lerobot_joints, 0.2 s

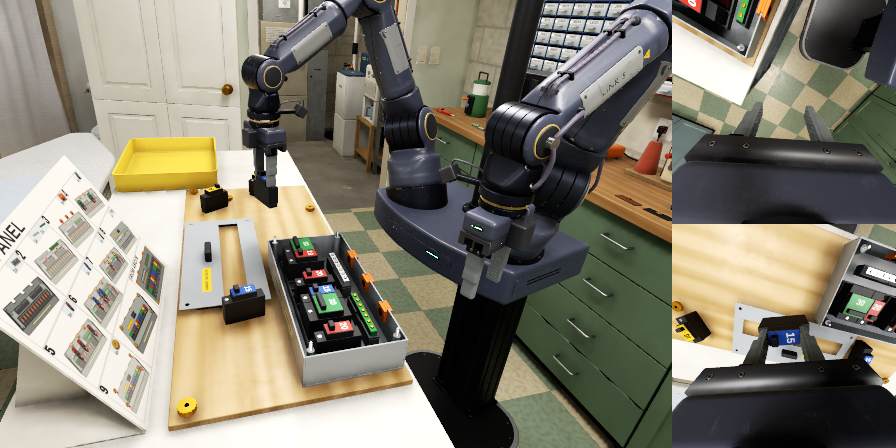R joints -22 26 -22 99 -13 59 3, 460 -214 186, 0 -1 -100, -11 99 -1, 43. L joints 42 1 32 123 -24 55 104, 322 300 185, 0 -1 -100, -98 -19 0, 60. Torso joints 577. Base. Camera 792 628 532, -47 -76 -45, -86 51 6
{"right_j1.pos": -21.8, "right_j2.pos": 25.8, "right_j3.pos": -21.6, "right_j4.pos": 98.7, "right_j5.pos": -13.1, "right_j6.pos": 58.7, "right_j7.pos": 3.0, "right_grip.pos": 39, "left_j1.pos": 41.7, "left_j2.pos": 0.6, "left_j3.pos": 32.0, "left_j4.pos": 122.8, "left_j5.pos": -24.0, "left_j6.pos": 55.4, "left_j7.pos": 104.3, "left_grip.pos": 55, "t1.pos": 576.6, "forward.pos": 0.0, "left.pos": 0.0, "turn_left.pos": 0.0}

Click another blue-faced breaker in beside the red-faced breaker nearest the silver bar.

{"right_j1.pos": -25.2, "right_j2.pos": 28.1, "right_j3.pos": -15.0, "right_j4.pos": 98.4, "right_j5.pos": -15.1, "right_j6.pos": 59.5, "right_j7.pos": -7.1, "right_grip.pos": 30, "left_j1.pos": 41.6, "left_j2.pos": 0.7, "left_j3.pos": 32.0, "left_j4.pos": 122.7, "left_j5.pos": -24.2, "left_j6.pos": 55.5, "left_j7.pos": 104.7, "left_grip.pos": 55, "t1.pos": 576.6, "forward.pos": 0.0, "left.pos": 0.1, "turn_left.pos": 0.0}
